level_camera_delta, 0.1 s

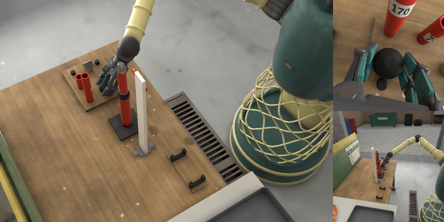R -236 1525 1149, -48 84 -24, -45 0 89, 53. Base. Camera 1577, 2 83 56, 100 -2 0

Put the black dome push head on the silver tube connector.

R500500499500500500490 B500500500
